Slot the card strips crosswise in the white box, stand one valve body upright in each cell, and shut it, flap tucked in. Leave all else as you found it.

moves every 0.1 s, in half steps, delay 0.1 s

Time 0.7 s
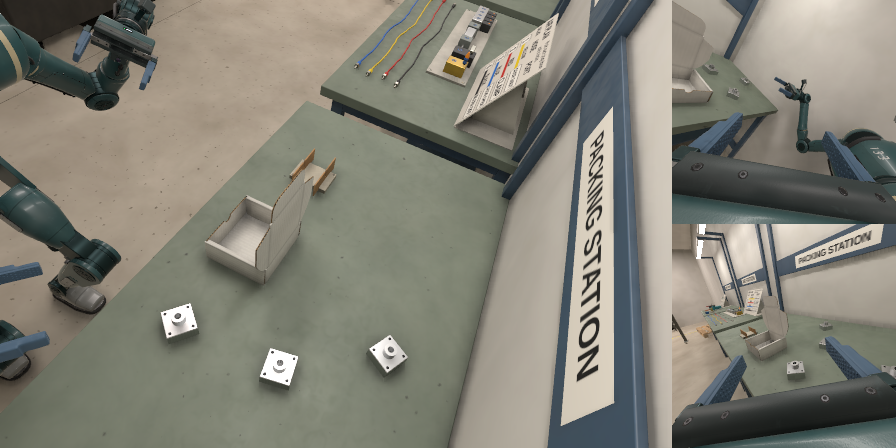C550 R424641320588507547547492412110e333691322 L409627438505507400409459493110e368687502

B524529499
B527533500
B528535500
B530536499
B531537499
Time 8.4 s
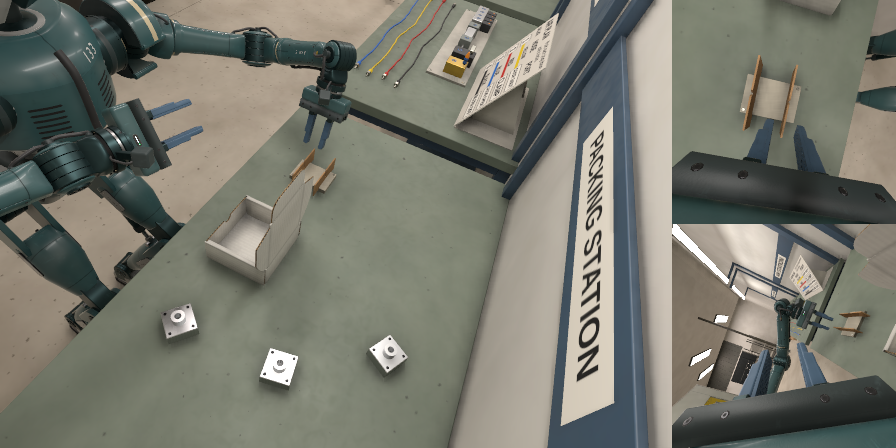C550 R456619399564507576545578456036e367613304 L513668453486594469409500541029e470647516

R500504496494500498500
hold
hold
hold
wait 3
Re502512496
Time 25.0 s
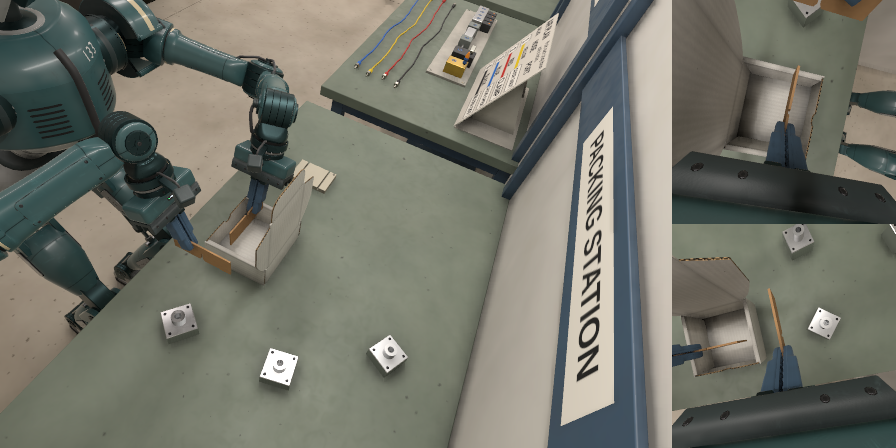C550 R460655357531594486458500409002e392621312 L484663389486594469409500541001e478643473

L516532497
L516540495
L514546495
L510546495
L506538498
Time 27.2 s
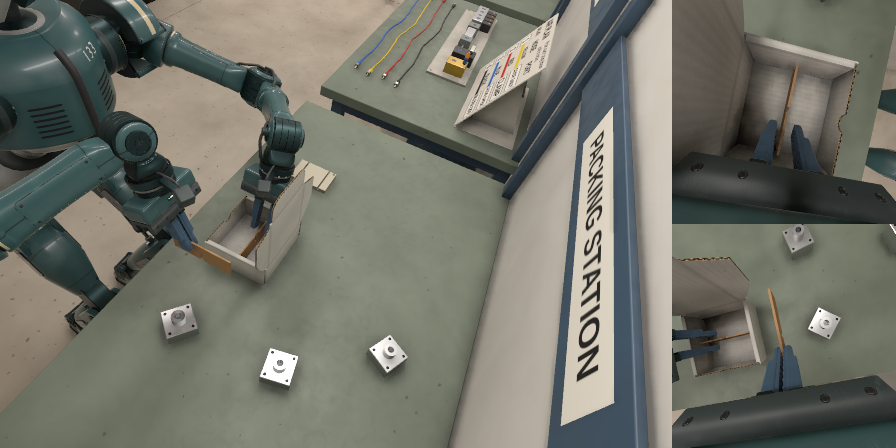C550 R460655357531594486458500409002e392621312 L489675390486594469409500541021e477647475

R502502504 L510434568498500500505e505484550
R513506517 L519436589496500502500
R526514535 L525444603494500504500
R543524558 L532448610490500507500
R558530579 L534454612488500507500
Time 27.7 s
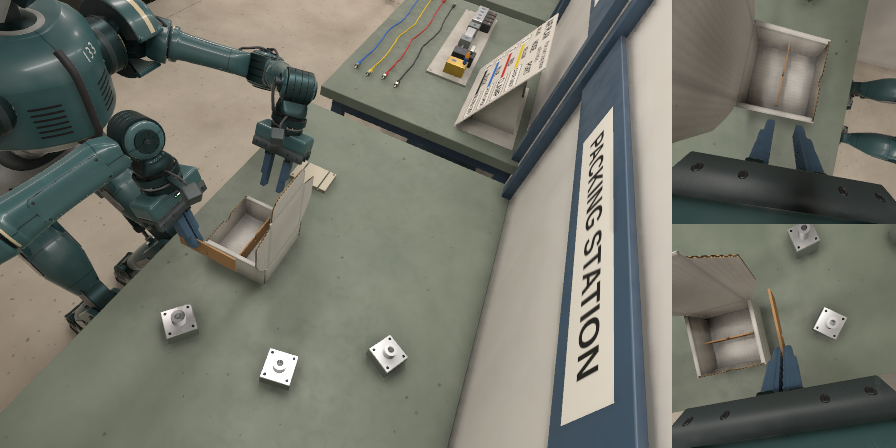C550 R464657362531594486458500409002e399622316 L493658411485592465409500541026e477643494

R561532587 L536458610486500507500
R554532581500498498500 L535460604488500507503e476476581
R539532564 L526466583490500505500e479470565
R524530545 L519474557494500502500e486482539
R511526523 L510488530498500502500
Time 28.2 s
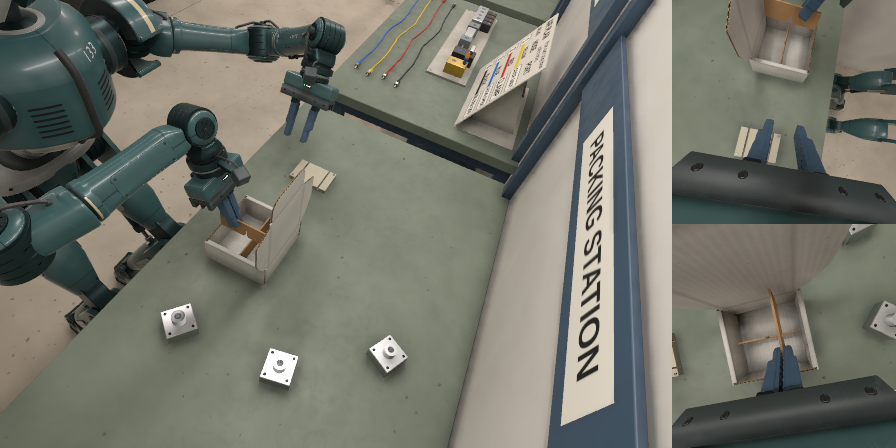C550 R477666381531594486459500409002e414624331 L502648437480587455409501541029e473638512

R505522510
R500514502500500500500 L500500500
hold
hold
hold
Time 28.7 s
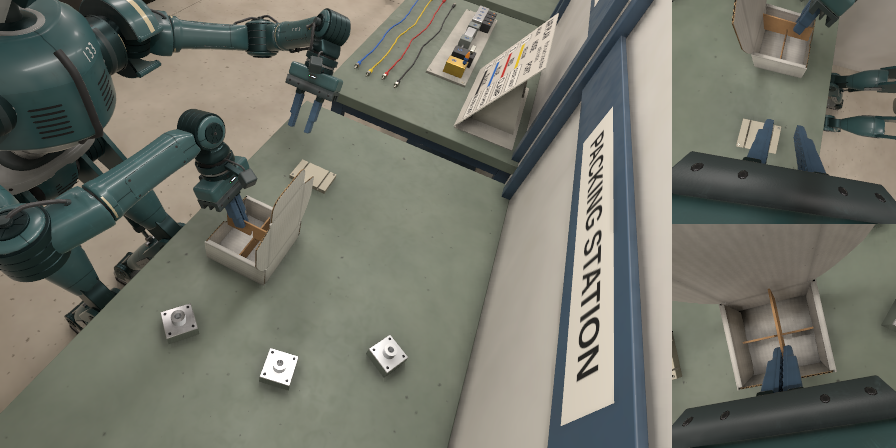C550 R478670383531594486459500409002e415626332 L503647439480587454409500541029e472638513

R502502498
R502506496
R502510496
R500512498
R500514500e500500500
R500516502
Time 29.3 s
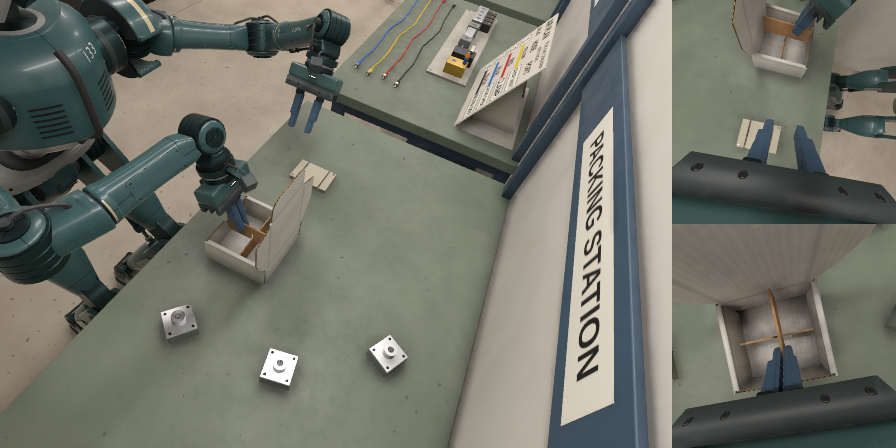C550 R478672383531594486459500409002e415627331 L503647439480587454409500541029e472638513

R502514504
R504514508
R505510510
R502508508
R502508504
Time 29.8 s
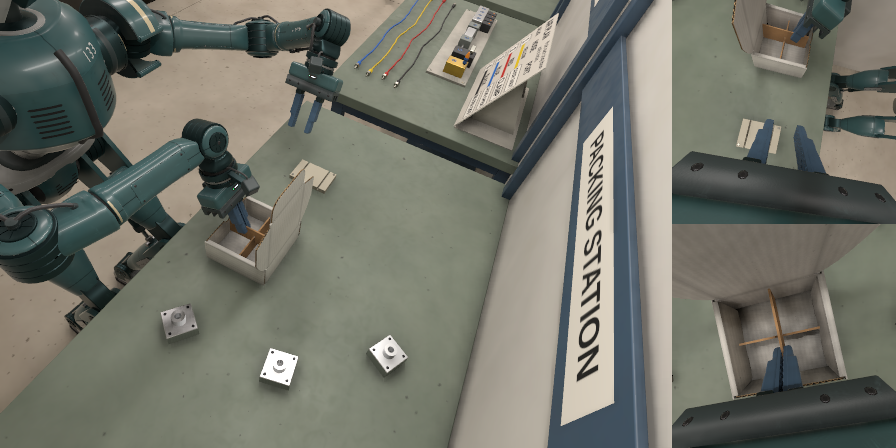C550 R479675385531594486459500409002e416628333 L503647439480587454409500541029e472638513

R502512502
R500516502
R500518500
R500518500
R500516498
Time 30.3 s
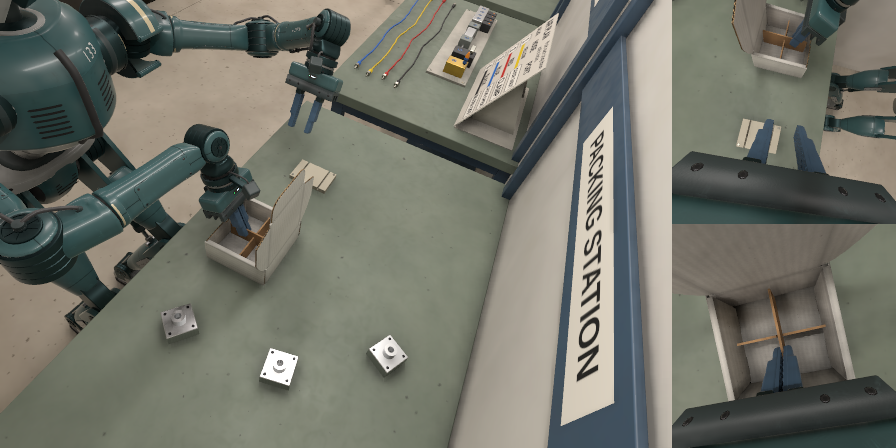C550 R479679385531594486459500409002e416630333 L503647439480587454409500541029e472638513

R500510500
hold
hold
R500502500500500502520
hold
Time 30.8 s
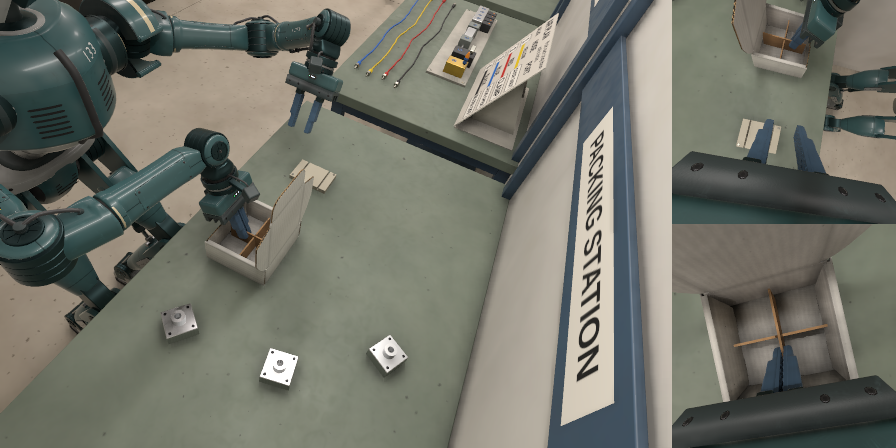C550 R479681385532594485459500409002e416631333 L503647439480587454409500541029e472638513

R500500500
hold
hold
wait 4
R500496500
R498486500
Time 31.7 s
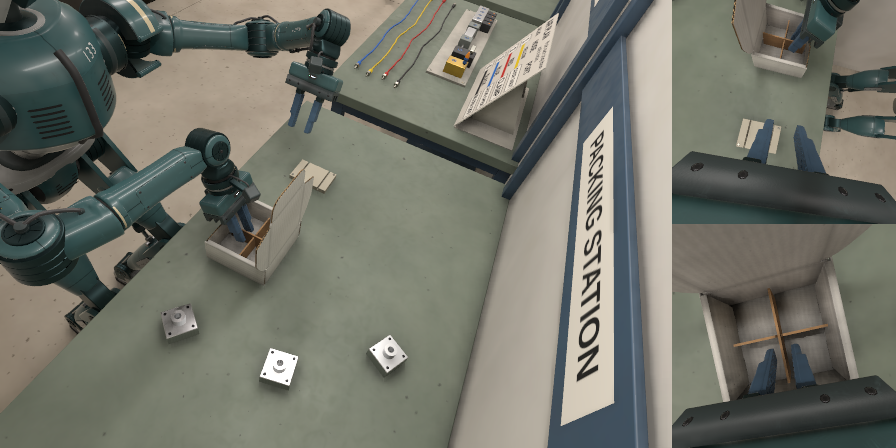C550 R479681385531594486459500409022e416631333 L503647439480587454409500541029e472638513

R496470502
R492458496
R485450487
R476454463500498500507
R467466436500496500500
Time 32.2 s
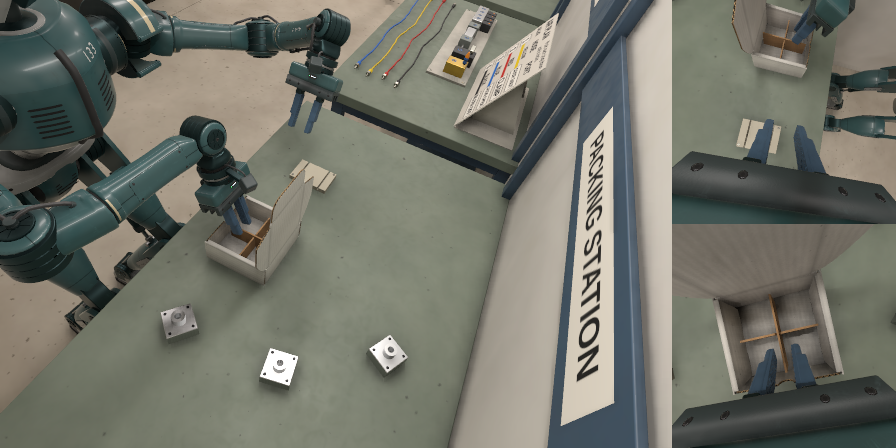C550 R477671383531594486459500409022e413626330 L503647439480587454409500541029e472638513

R457480412500494500514
R453488398500494500500
R450490394500494500507
R450492392500494500500
R450492392500494500506
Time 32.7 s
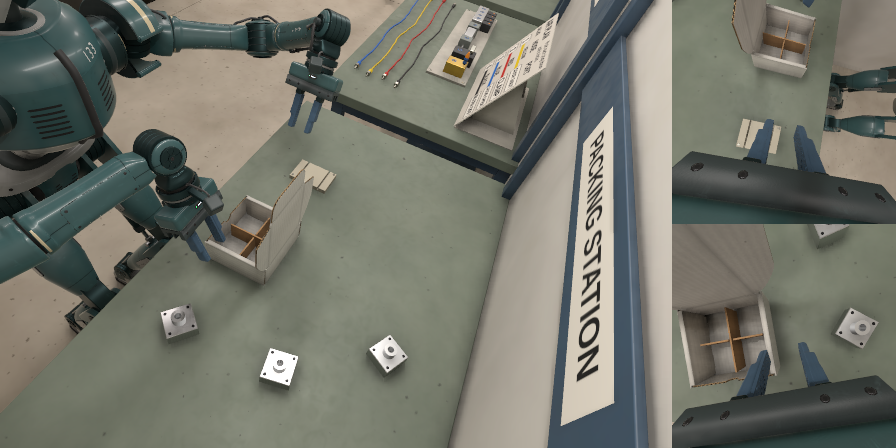C550 R465666359532594488464500407043e391626311 L503647439480587454409500541029e472638513

R452494394e403496453
R459494408498496502503e418496466
R468494432
R480496457500498500500
R491498480
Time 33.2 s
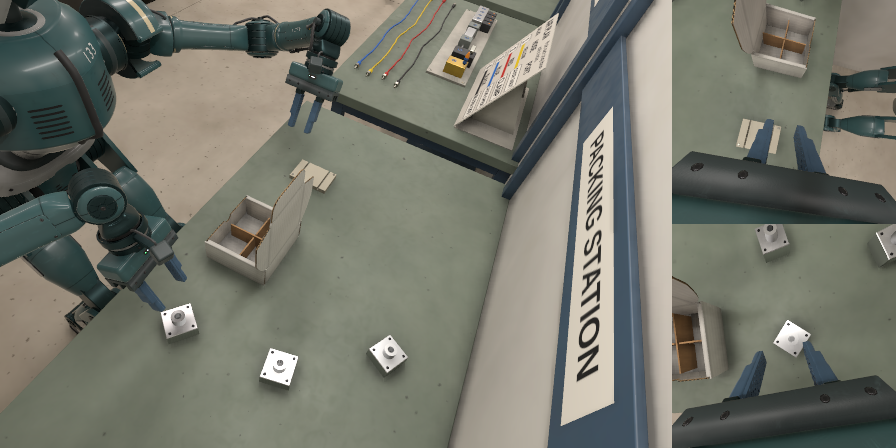C550 R454665336532594488467500406052e372626303 L503647439480587454409500541029e473638513

hold
hold
R504512500
R508524500
R512540499
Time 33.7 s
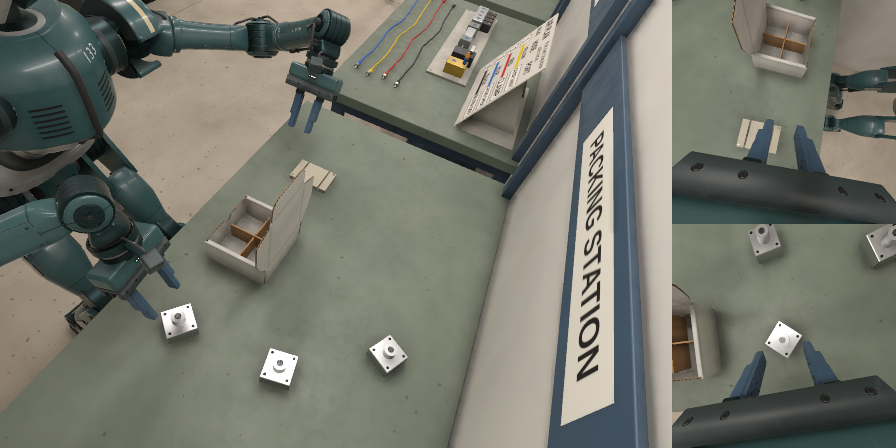C550 R454666334533594489467500405052e371627303 L503647439480587454409500541029e473638513

R514548499500498500490
R514548497
R512540497500500500490
R510530497
R506518498
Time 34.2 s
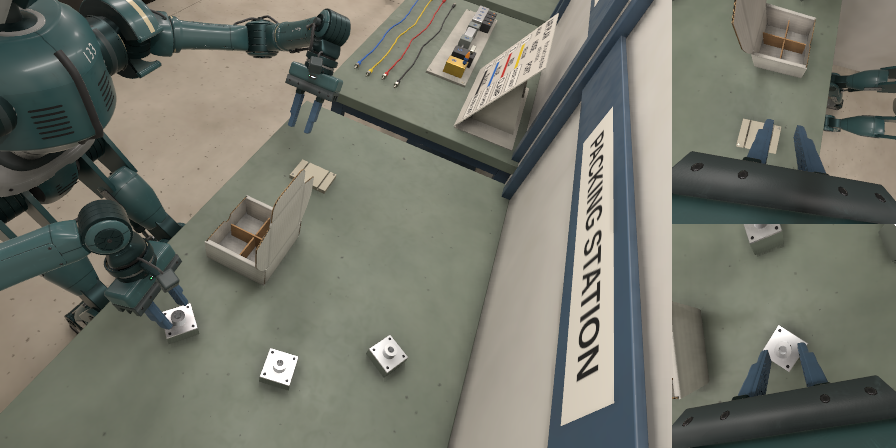C550 R457677334532594489468500405038e373632303 L503647439480587454409500541029e473638513

R502510498
hold
R500500500
R500500500500500500462
hold
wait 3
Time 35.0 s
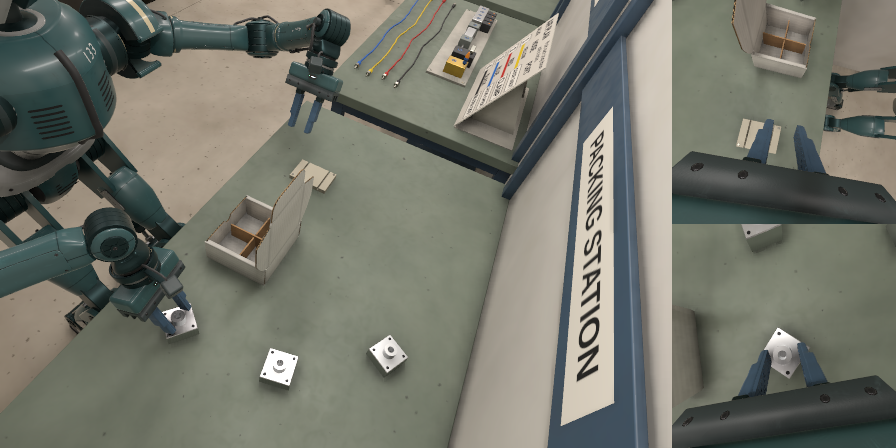C550 R458679334532594489468500405037e373632303 L503647439480587454409500541029e473638513

hold
hold
hold
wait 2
R502486504
R502472506
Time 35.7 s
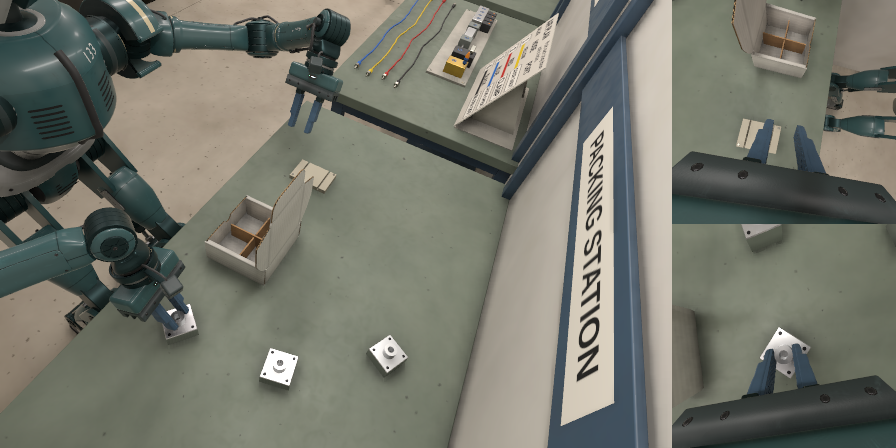C550 R457679334532594489468500405023e374632303 L503647439480587454409500541029e473638513

R505454512
R505444520500496500500
R514446541500488500500
R519458563500482500500e541474516
R527470587500474500500
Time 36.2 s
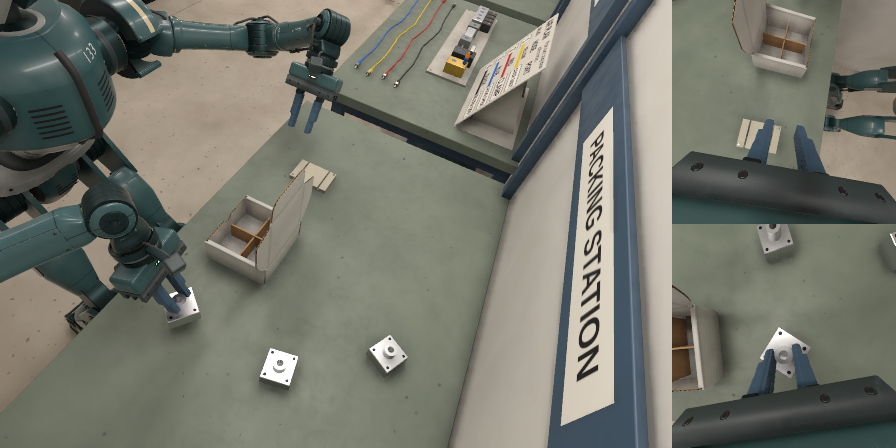C550 R460667340533594491473500404023e380627305 L503647439480587454409500541029e473639513

R531476601500466498500
R536484608500464500500
R538488608500464500500
R540494608500462500500
R544498606500462498500
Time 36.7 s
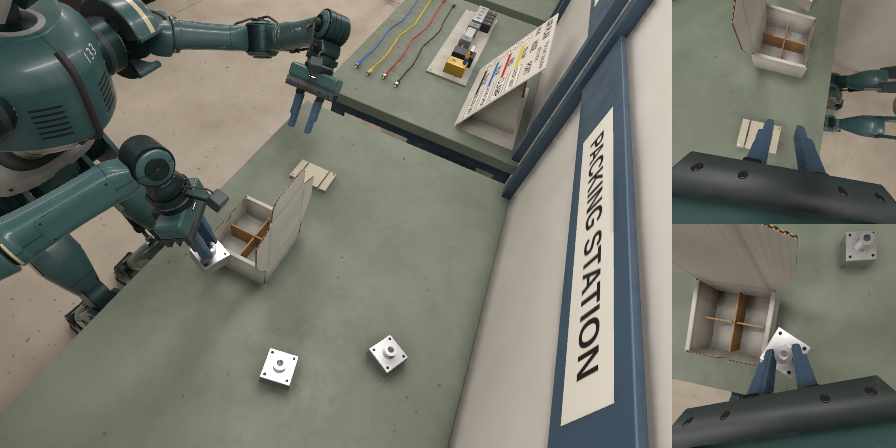C550 R469663367534594501504500400023e399625316 L503647439480587454409500541029e473639513

R545502602500464498500
R543502598500466500500
R534502578502474500500
R523500555502482498500
R511498527500490498500
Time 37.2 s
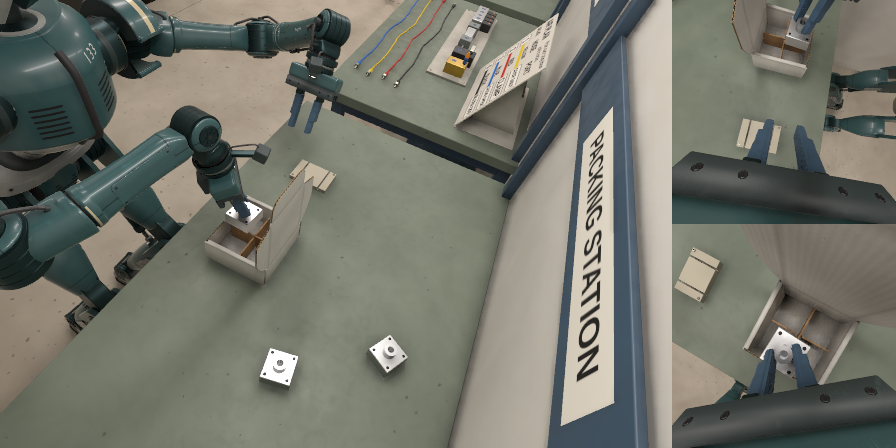C550 R480663391532594511532500405023e413625330 L503647439480587454409500541029e473639513

hold
hold
R500500498
hold
hold
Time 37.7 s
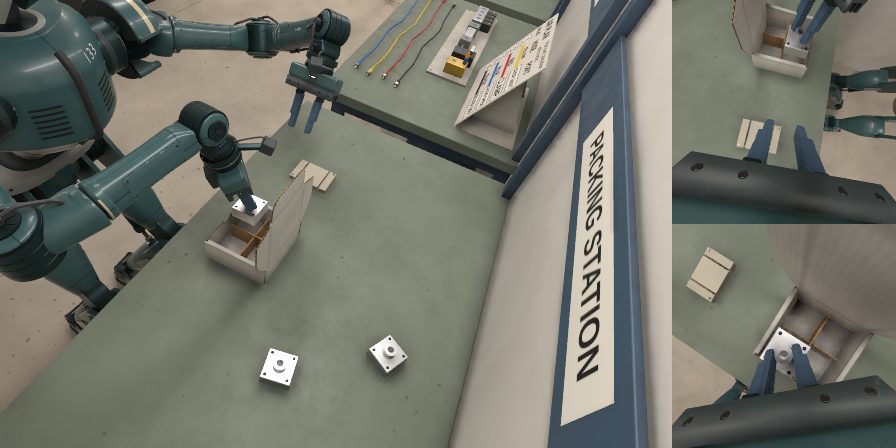C550 R481663393532594511535499406023e414625331 L503647439480587454409500541029e473639513

R500506498
R498516498
R498528498
R498538498
R500544500
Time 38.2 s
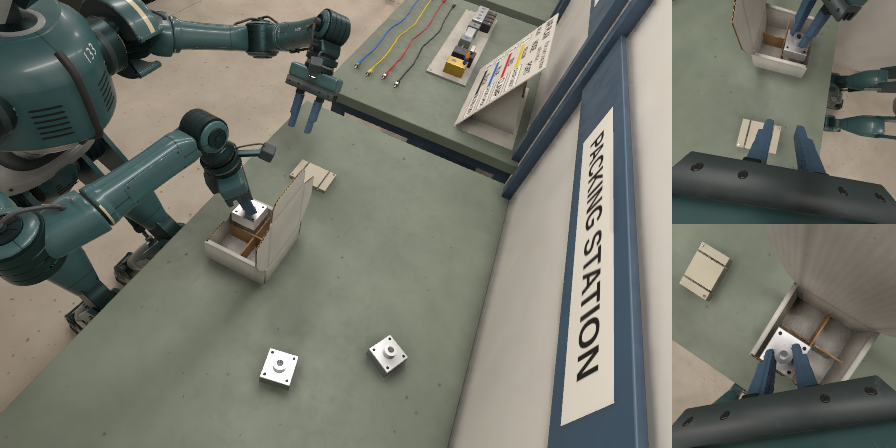C550 R481669393532594511535499406023e414628330 L503647439480587454409500541029e473639513

R500542500
R500536500
R498528500
R498518500
R500510500
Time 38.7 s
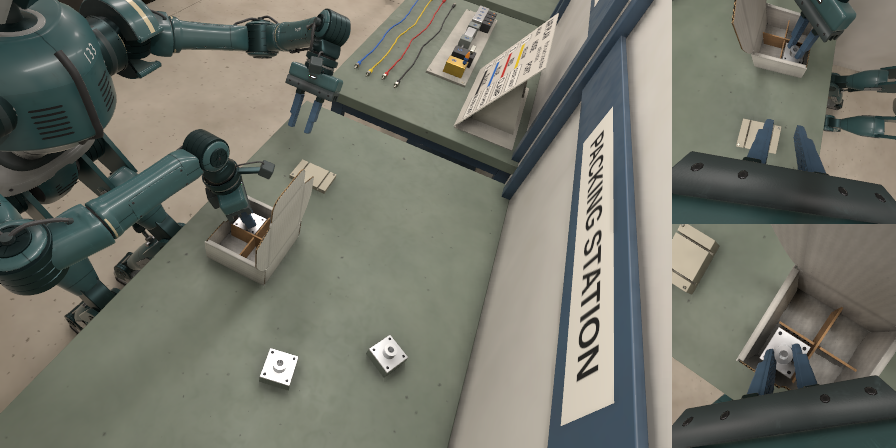C550 R481678393532594512535499406023e413633330 L503647439480587454409500541029e473639513

hold
hold
hold
R500502500498500500514
R500502500498500500508
hold
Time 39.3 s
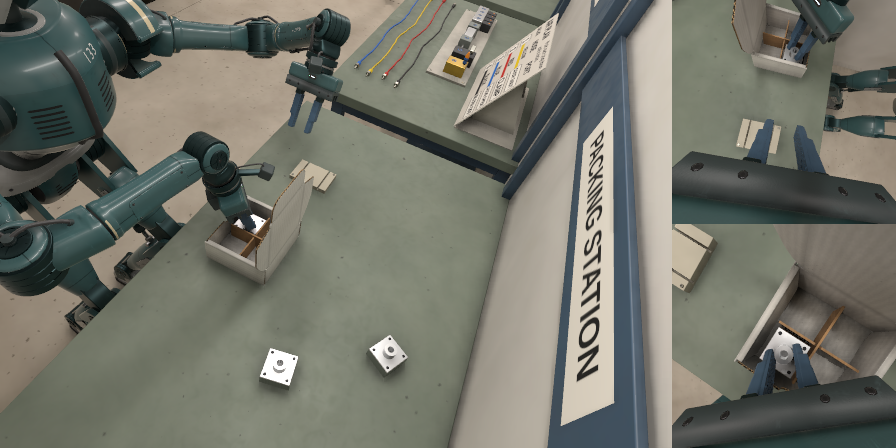C550 R481679393532594511535499406033e414633330 L503647439480587454409500541029e473639513

hold
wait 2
R500498500
R500496500
R498484498
R494468496
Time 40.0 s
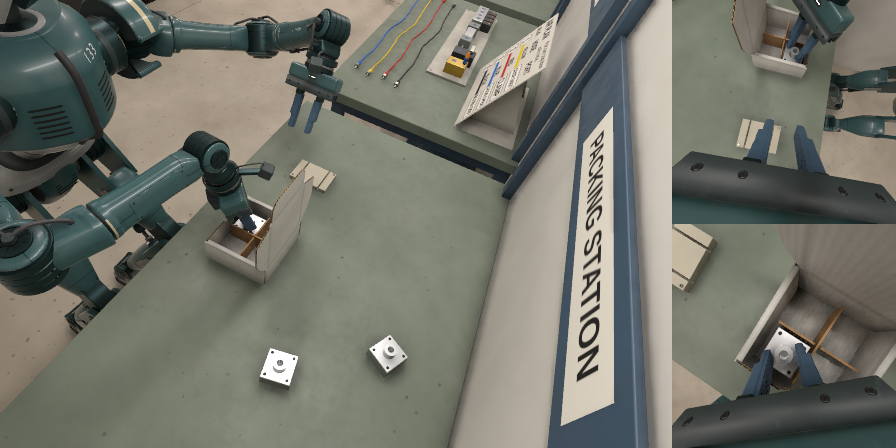C550 R481677393532594511535499406031e413632330 L503647439480587454409500541029e473639513

R491458484500504500500
R488458463500508498500
R486466433500514496503
R487480405500520496500e447490443
R488492386500524496505e437496439
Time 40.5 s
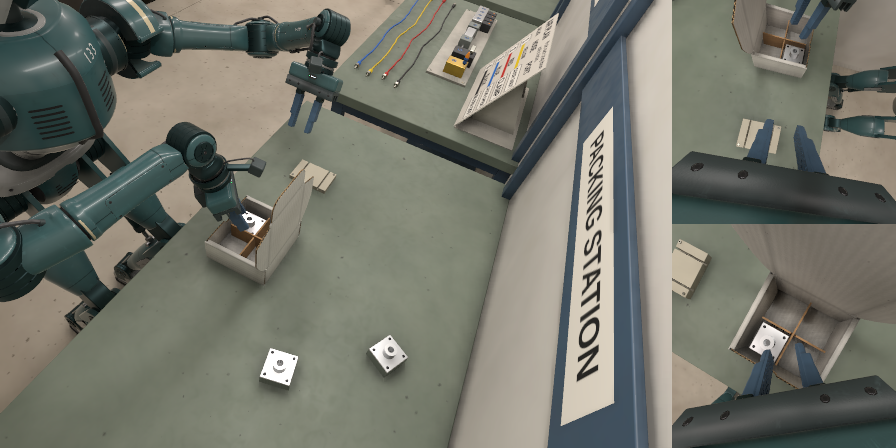C550 R478668379535593508526498403034e406628321 L503647439480587454409500541029e472638513

R488498378500526494500e429500440
R487500374500528494503e429506446
R487496374500528494500e432502456
R485498375500526494500
R487500374500526494500
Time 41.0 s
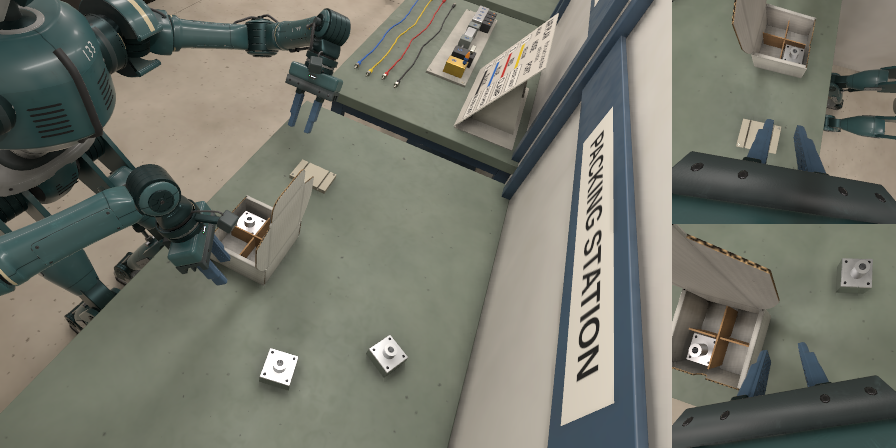C550 R474667347541591498502497400039e387628308 L503647439480587454409500541029e472638513

R487498374500526494504
R487498374500528494500
R485496375500528494503
R485498375500528494500
R485498375498526494500
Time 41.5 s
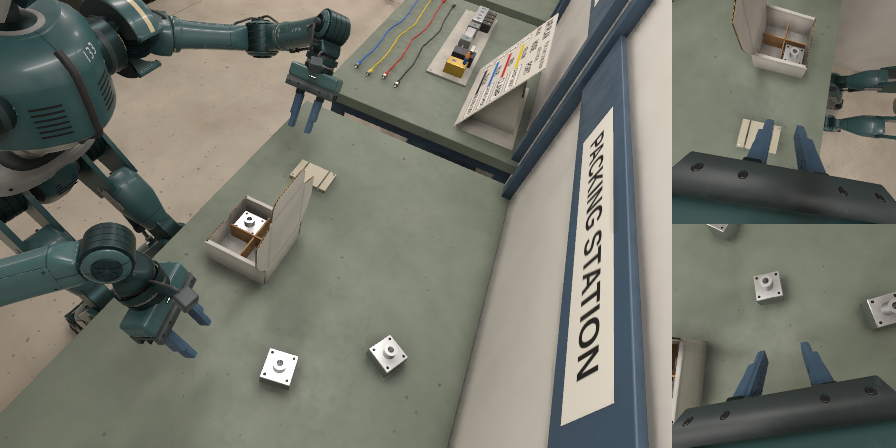C550 R469667313544589488477498403046e372630303 L503647439480587454409500541029e472638513

R487498374498526494500e465494490
R485496375500526494505
R486496379500526494500
R486500395500524494500
R490500420498518496500
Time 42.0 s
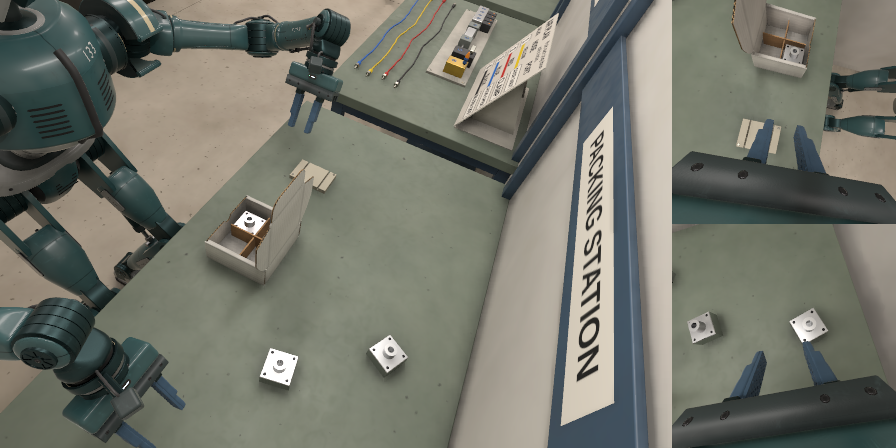C550 R465666282545586477455500411051e366630301 L503647439480587454409500541029e472638513

R493498450498512498500
R499498478
hold
hold
hold
R504510498
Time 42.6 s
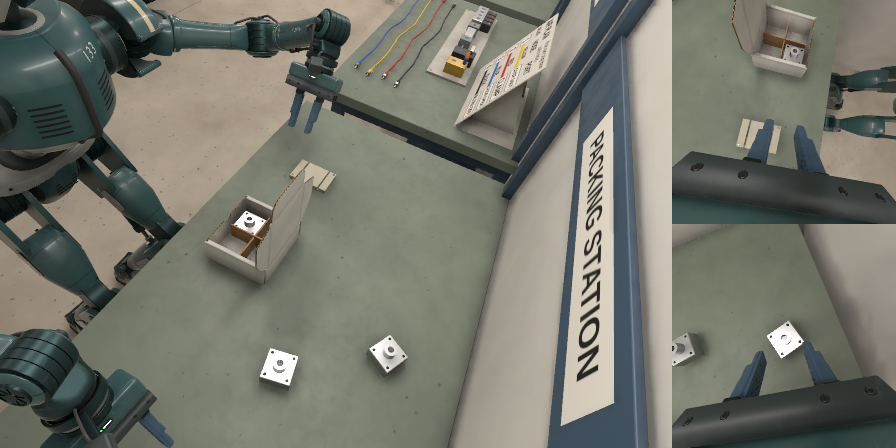C550 R464666275544586474450499413051e366630302 L503647439480587454409500541029e472638513

R510522493
R517534489
R521542487500498498491
R519542487
R517536487500500500487
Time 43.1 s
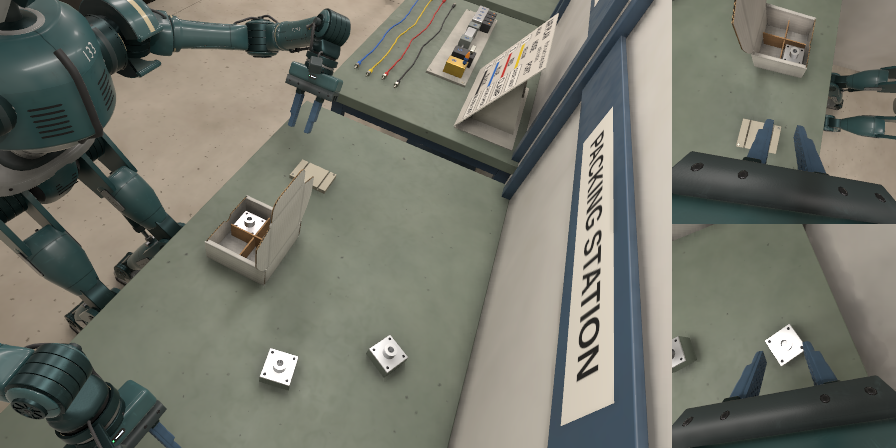C550 R468674273545586474451500413046e370633302 L503647439480587454409500541029e472638513

R514524491
R510516495
R504508498
hold
hold
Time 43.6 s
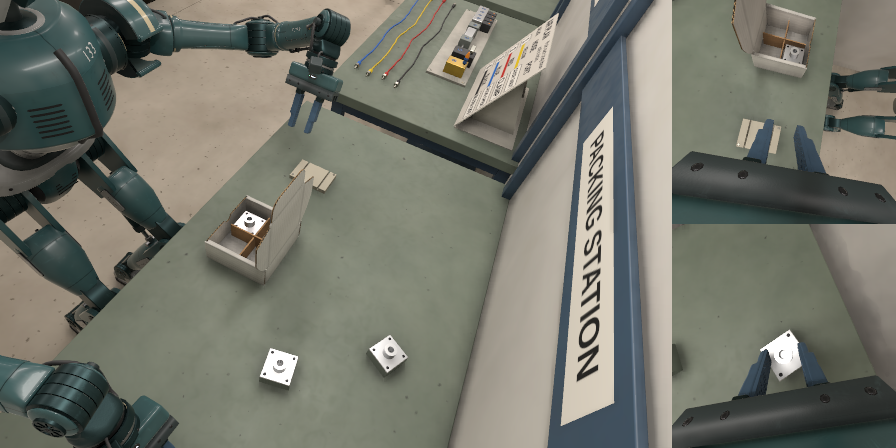C550 R471679271545586474451500413038e372634303 L503647439480587454409500541029e472638513

R500500500500500500462
hold
hold
hold
hold
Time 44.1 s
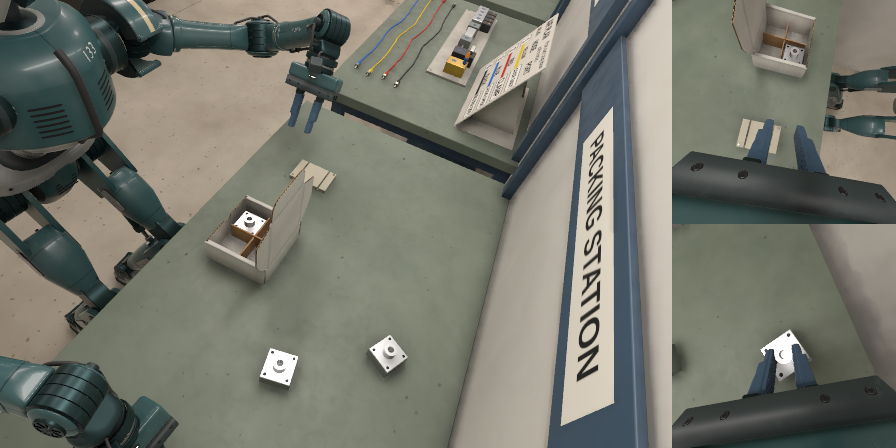C550 R471679271545586474451500413022e373634303 L503647439480587454409500541029e472638513

hold
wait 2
R500486502
R500470506
R501450516
R499442526
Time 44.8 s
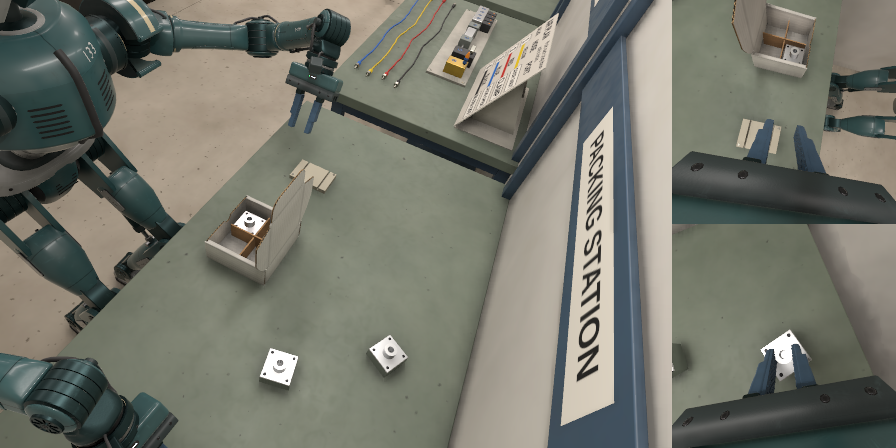C550 R471674273545586474451500413022e372632303 L503647439480587454409500541029e472638513

R501450550500504500500
R502464576500506500500
R503478600500508500500
R504486612500508500500e510490501
R502492620502510500500e520486507
